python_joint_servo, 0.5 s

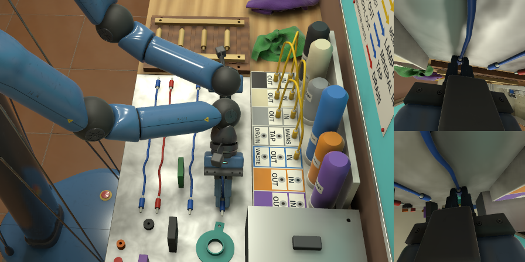R joints -20 23 57 -37 -94 -69, 537 -194 18, 1 -64 -77, 100 2 0, 12. L joints -19 23 57 -37 -95 -68, 532 199 18, -1 65 -76, -100 -1 0, 12. Torso joints 786. Base. Camera 528 -812 1111, -5 61 -79, 100 6 -2
right.servo_j([-0.347, 0.406, 0.989, -0.654, -1.641, -1.202])
right.gripper.move(0.012)
left.servo_j([-0.339, 0.401, 0.994, -0.654, -1.655, -1.187])
left.gripper.move(0.012)
torso.move(0.786)
base.move(0.000, 0.000, 0.000)

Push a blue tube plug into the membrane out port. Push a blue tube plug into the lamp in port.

right.servo_j([-0.325, 0.361, 1.164, -0.602, -1.699, -1.180])
right.gripper.move(0.000)
left.servo_j([-0.314, 0.350, 1.180, -0.595, -1.710, -1.198])
left.gripper.move(0.000)
